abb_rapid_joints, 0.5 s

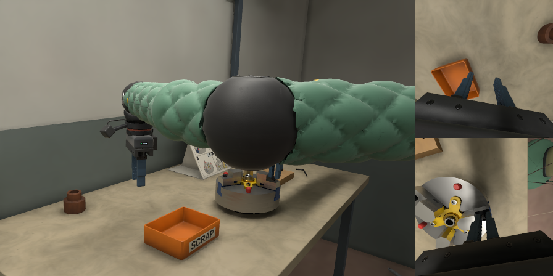R joints 79 22 -83 113 -99 96 -1, 628 90 128, 0 0 -100, -100 -1 0, 11. L joints 91 57 -94 89 90 -87 92, 850 450 151, 1 0 -100, 87 -50 0, 46. Torso joints 688. Base. Camera 208 1048 451, 57 -80 -21, -81 -59 5
T_ROB_R: MoveAbsJ [78.9,21.9,-83.1,112.6,-99.0,96.4,-0.9], vmax, fine, tool0;
T_ROB_R: g_MoveTo 10.6;
T_ROB_L: MoveAbsJ [91.1,57.3,-93.5,89.2,89.8,-86.9,92.0], vmax, fine, tool0;
T_ROB_L: g_MoveTo 45.8;
Set_torso [688.1];
Set_base [0.0,0.0,0.0];

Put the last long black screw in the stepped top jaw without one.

T_ROB_R: MoveAbsJ [76.5,21.4,-80.7,112.9,-100.7,98.7,46.8], vmax, fine, tool0;
T_ROB_R: g_MoveTo 0.0;
